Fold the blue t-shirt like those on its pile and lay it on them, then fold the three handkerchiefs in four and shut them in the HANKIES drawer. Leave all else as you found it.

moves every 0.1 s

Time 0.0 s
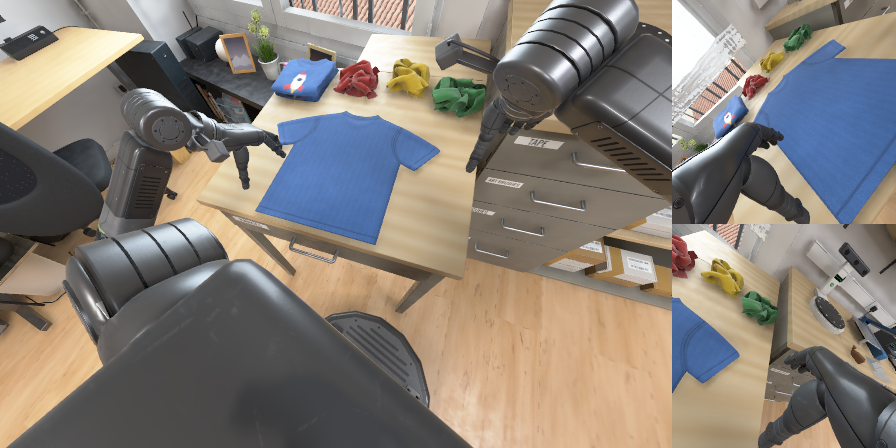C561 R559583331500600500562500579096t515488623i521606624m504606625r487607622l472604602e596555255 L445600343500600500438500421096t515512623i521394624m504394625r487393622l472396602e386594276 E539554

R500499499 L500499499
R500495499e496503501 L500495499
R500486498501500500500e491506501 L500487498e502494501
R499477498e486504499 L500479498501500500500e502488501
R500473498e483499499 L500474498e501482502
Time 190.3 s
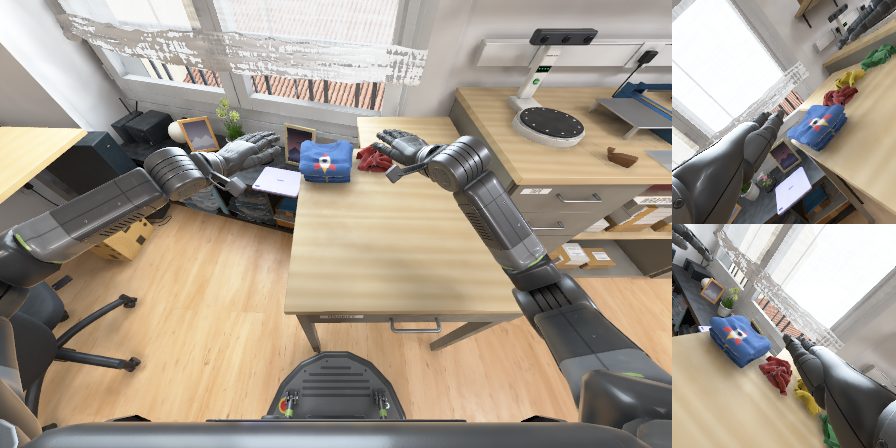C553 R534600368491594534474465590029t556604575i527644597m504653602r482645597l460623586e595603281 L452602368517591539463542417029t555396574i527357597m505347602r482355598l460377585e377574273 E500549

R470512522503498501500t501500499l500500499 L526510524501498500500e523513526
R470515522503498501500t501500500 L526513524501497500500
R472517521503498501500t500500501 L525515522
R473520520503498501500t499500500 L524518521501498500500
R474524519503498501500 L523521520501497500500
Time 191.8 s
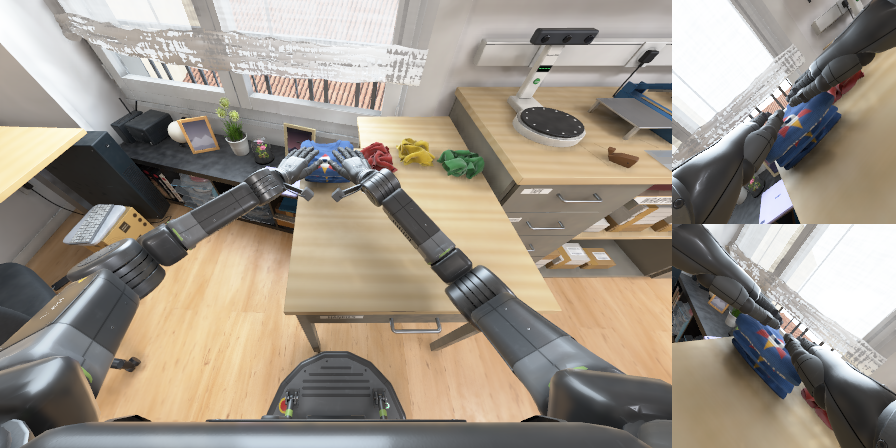C553 R507631390485590541468456584030t555604574i527644597m504653602r482645597l460623585e569610287 L475630390514590541469544415029t555396574i527357597m505347602r482355598l460377585e407593292 E500549

R501506501 L499506502e503502501
R501506501 L500506501e503503500
R500506502 L500506501e504503500
R501506502 L501506502e504502501
R500506501 L501506502e504502501
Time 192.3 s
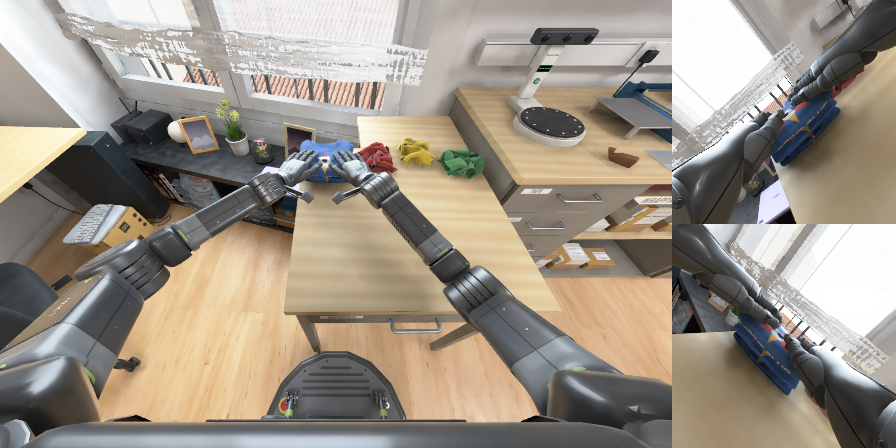C553 R508634392485590541468456584030t555604574i527644597m504653602r482645597l460623585e568610287 L475634392514590541469544415029t555396574i527357597m505347602r482355598l460377585e408594292 E500549

R500507501 L501507502e504503500
R500506501 L500506501e504503500
R500505501 L500506501e504502500
R500504501 L500504501e503502500
R501503500 L501502500e502501500
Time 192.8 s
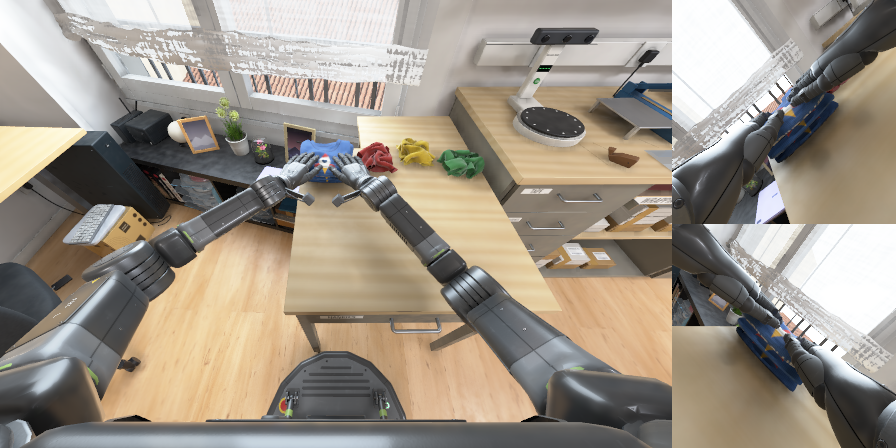C553 R507638393485590541468456584030t555604574i527644597m504653602r482645597l460623585e567611287 L475638393515590541469544415029t555396574i527357597m505347602r482355598l460377585e410595292 E500549

R501500500 Le501501500
hold
hold
R500499499
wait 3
R501489499 L500489499
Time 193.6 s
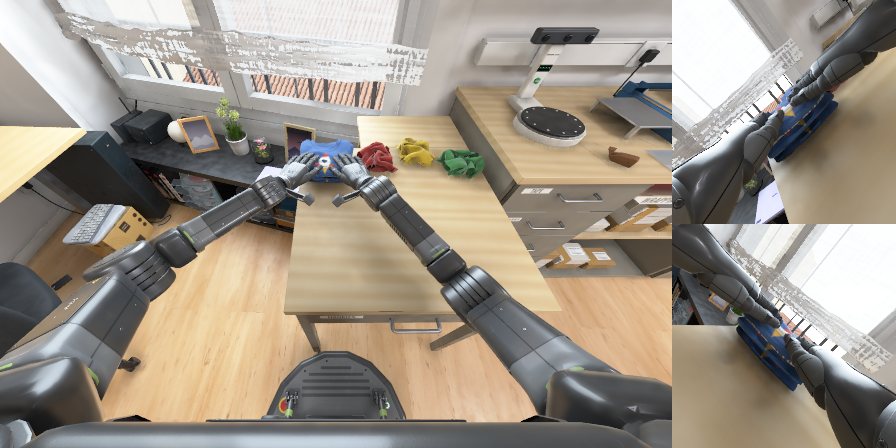C553 R507638393485590541469456584029t555604574i527644597m504653602r482645597l460623585e567611287 L475637393514590541469544415029t555396574i527357597m505347602r482355598l460377585e410595292 E500549

R500479499 L500479498
R500467498 L500468498
R501462496e509489508 L499462496e489482505
R507460491 L494460492e483480501
R514464486 L488464486e478483496
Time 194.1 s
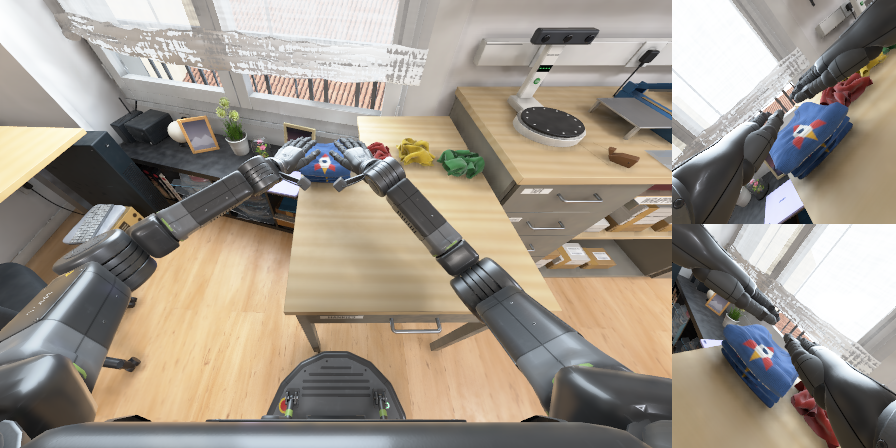C553 R509621390485590542469456584030t555604574i527644597m504653602r482645597l460623585e571607290 L473620390514590541470544415029t555396574i527357597m505347602r482355598l460377585e405588293 E500549

R521471481 L481471480500500500500e473486489
R525477478 L475477477
R529482475 L472483475
R530487474 L471487474
R532491474 L470490474
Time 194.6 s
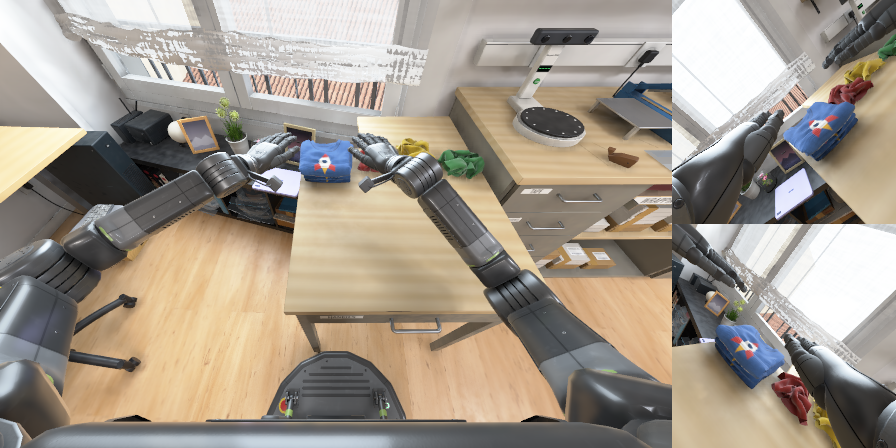C553 R523611378485590542469455584030t555604574i527644597m504653602r482645597l460623585e585607284 L459611378514590542470544416029t555396574i527357596m505347602r482355598l460377585e389583284 E500549

R531493475 L470493475
R526496479 L475496478
R520498484 L481497483
R511499491 L490498491
hold
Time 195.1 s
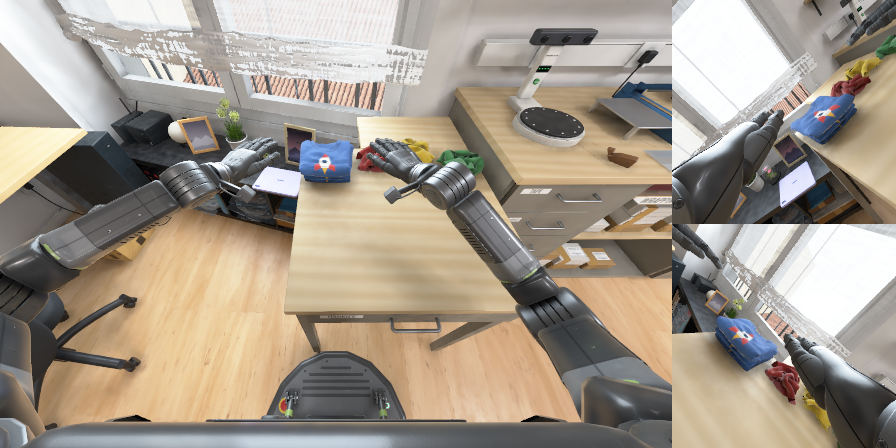C553 R533609371485590542469456584030t555604574i527644597m504653602r482645597l460623585e597607276 L449609370515590542470544416029t555396574i527357596m505347602r482355598l460377585e379579274 E500549

hold
hold
R501499499
B498493500
B495480500
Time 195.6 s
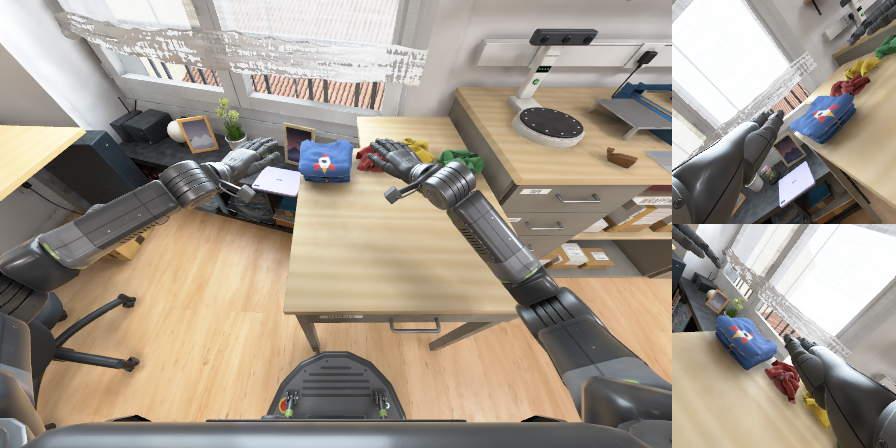C553 R534610370485590541468456584030t555604574i527644597m504653602r482645597l460623585e598607275 L449610370515590541470544415029t555396574i527357596m505347602r482355598l460377585e379579273 E500549

B492466501
B490455501
B487446501
B486441502
L498500499 B486439502
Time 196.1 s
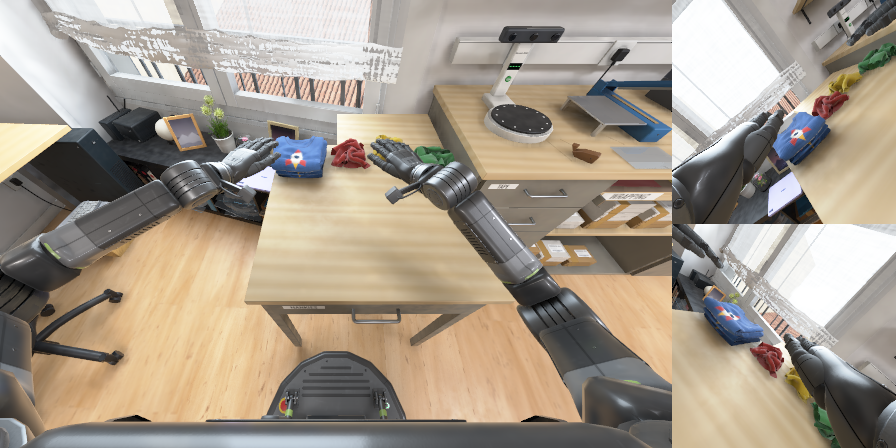C553 R534610370485590541469456584030t555604574i527644597m504653602r482645597l460623585e594607276 L449609370514590542469544416029t555396574i527357596m505347602r482355598l460377585e376579275 E500549

B487442502
B488448501
B490459501
B493470501
B496484500
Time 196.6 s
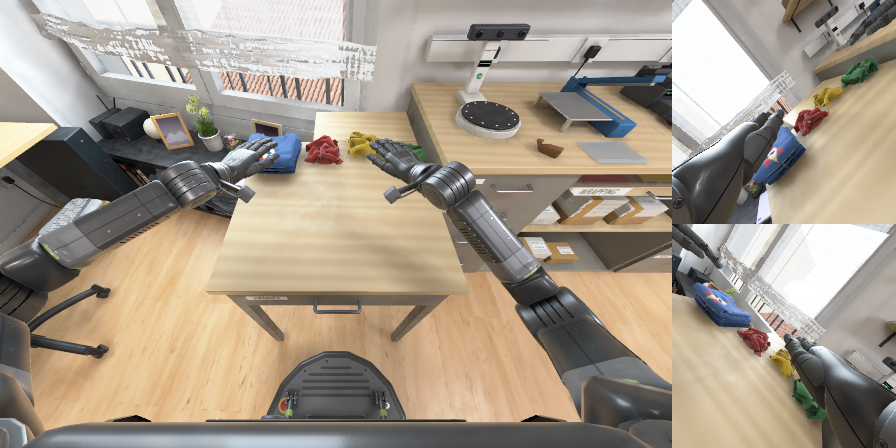C553 R533610371485590542469456584030t555604574i527644597m504653602r482645597l460623585e594607276 L448609371514590542469544416029t555396574i527357596m505347602r482355598l460377585e376579274 E500549

hold
hold
hold
hold
hold
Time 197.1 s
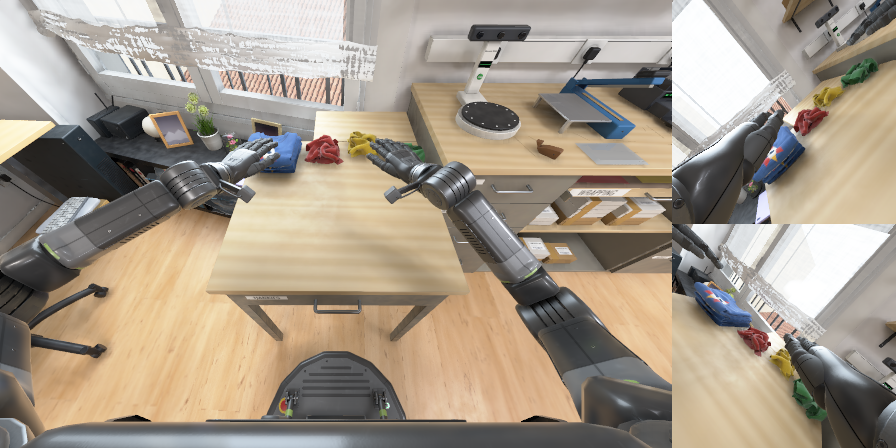C553 R534610371485590541469456584030t555604574i527644597m504653602r482645597l460623585e597607276 L449609370515590541470544415029t555396574i527357596m505347602r482355598l460377585e379579273 E500549

hold
hold
hold
Lt501500501i500500501
Lt513510506i499505507m500503503
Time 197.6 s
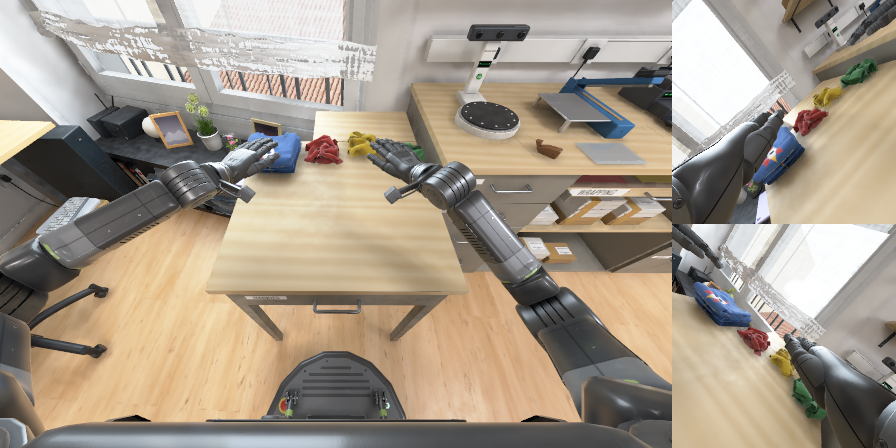C553 R534610371485590541469456584030t555604574i527644597m504653602r482645597l460623585e597607276 L449609370515590541470544415030t556397574i527356597m505347602r482355598l460377585e379579273 E500549

Lt523535523i497517517m500514512r501507507l501501502
Lt512565539i495526521m499528518r503516514l504505506
Lt476588545i495532521m499531517r504525518l508511512
Lt445584530m500530511r504529516l509513512
Lt446557512m500521506r502520510l508512510
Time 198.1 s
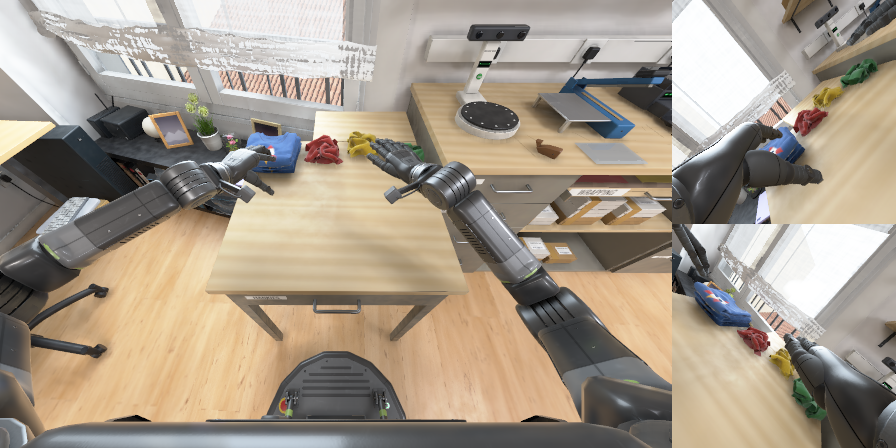C553 R534610371485590541469456584030t555604574i527644597m504653602r482645597l460623585e597607276 L449609370515590541470544415090t539494626i521392623m504385623r487384618l469390598e379579273 E500549

Lt470529499r501513506l504506505
Lt491512497l502504503
Rt501500500i500499500 Lt494504498
Rt513490506i499494506m500497503r500499501
Rt523464523i497488513m500486513r501493507l501499502 Lt495500500
